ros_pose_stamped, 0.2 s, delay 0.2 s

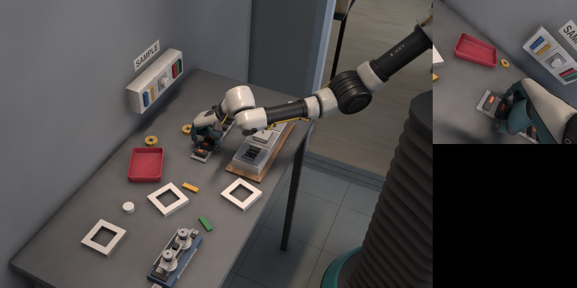R 581 -453 31, 0 0 -100, 60 -80 0, 34, tips 15 13 125, 16 80 126, 6 44 75, -10 40 66, -21 39 60. Base. Camera 1017 541 1042, -31 -66 -68, -90 43 0
pose: {position: {x: 0.5808, y: -0.4530, z: 0.0314}, orientation: {x: -0.948, y: -0.318, z: 0.001, w: 0.002}}
gripper: {position: 0.0341}
thumb: {thumb_x: 0.0151, thumb_y: 0.0127, thumb_z: 0.1247}
index: {index_x: 0.0155, index_y: 0.0797, index_z: 0.1257}
middle: {middle_x: 0.0064, middle_y: 0.0439, middle_z: 0.0746}
ring: {ring_x: -0.0098, ring_y: 0.0401, ring_z: 0.0657}
little: {little_x: -0.0212, little_y: 0.0388, little_z: 0.0596}
base: {forward: 0.0000, left: 0.0000, turn_left: 0.000}

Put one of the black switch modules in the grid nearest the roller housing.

pose: {position: {x: 0.5809, y: -0.4536, z: 0.0313}, orientation: {x: -0.948, y: -0.318, z: 0.001, w: 0.001}}
gripper: {position: 0.0118}
thumb: {thumb_x: 0.0150, thumb_y: 0.0184, thumb_z: 0.1238}
index: {index_x: 0.0154, index_y: 0.0716, index_z: 0.1249}
middle: {middle_x: 0.0065, middle_y: 0.0438, middle_z: 0.0745}
ring: {ring_x: -0.0099, ring_y: 0.0403, ring_z: 0.0657}
little: {little_x: -0.0205, little_y: 0.0389, little_z: 0.0591}
base: {forward: -0.0001, left: 0.0000, turn_left: 0.000}
